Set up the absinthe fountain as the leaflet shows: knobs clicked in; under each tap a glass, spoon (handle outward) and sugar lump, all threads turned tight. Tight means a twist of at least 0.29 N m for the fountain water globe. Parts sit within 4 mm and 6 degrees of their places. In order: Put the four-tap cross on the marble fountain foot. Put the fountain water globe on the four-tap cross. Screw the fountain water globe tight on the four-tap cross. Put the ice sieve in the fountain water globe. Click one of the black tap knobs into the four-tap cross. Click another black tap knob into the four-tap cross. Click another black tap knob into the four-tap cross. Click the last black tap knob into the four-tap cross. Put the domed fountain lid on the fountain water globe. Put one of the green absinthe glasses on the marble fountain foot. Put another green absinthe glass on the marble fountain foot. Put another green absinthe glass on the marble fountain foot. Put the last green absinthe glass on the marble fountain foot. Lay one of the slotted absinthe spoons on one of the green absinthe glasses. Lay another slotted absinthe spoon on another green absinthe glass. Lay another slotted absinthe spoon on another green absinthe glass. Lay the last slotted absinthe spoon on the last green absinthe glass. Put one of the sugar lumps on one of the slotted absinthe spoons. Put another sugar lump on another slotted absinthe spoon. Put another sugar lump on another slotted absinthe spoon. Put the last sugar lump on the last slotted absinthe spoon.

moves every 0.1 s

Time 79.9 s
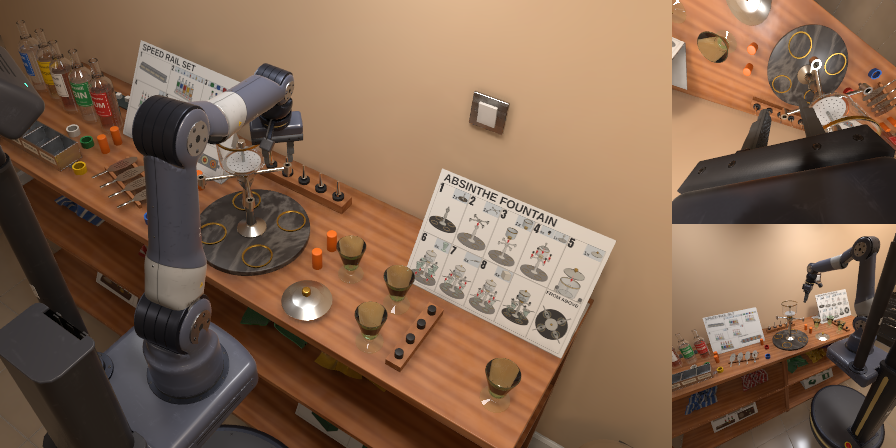C545 R471740539498598519401500489042e439655455

R542533461497524500500
R541533462497524500500
R541532462496524500500
R542533461496524500500
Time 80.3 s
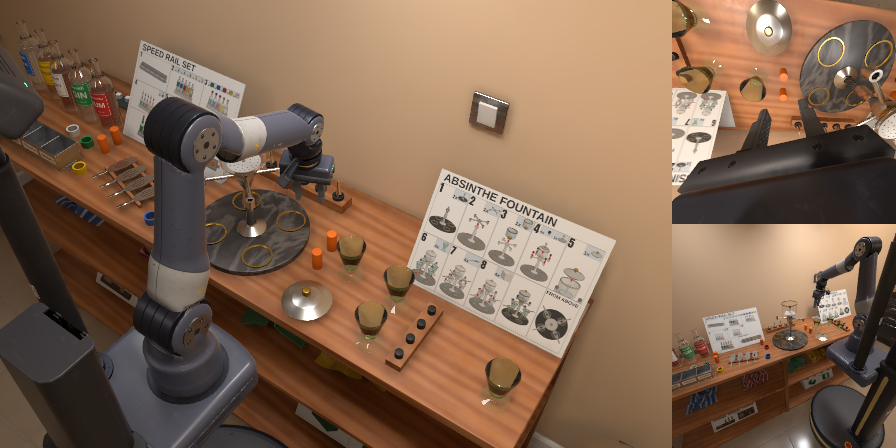C545 R489755522503599514403500526042e444655455

R542532462497524501500
R542533462497524501500
R542534461497524501500
R541533461498524501500
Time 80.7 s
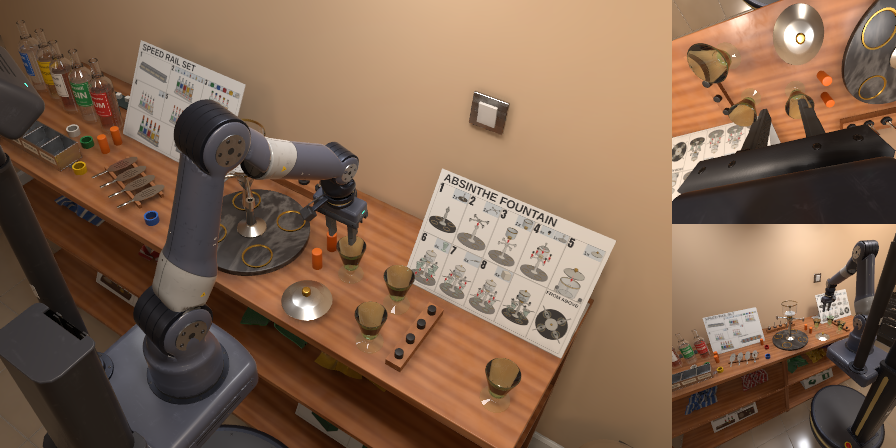C545 R508770506505600508419500559042e456659457

R540532462498524501500
R540532463497524502500
R541533463498524502500
R541533463498524502500
